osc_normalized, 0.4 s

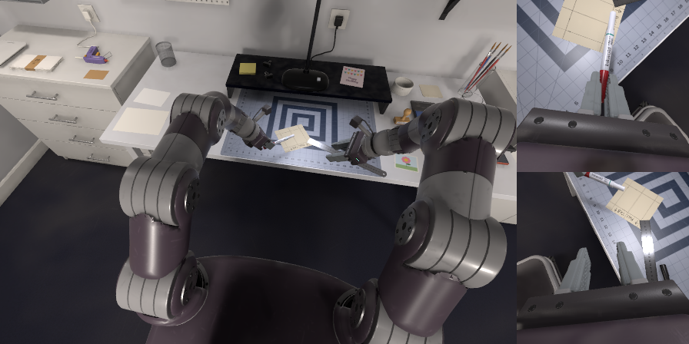R 553 -149 148, 31 60 -74, 94 -31 14, 40. L 606 73 85, 35 -46 -82, -79 -62 1, 12. Camera 13 11 786, 55 9 -83, 17 -99 0

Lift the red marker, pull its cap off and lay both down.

[0.223, 0.208, -0.051, -0.090, -0.062, 0.422, 0.14, 0.019, -0.245, 0.047, 0.001, -0.007, -0.443, 1.00]
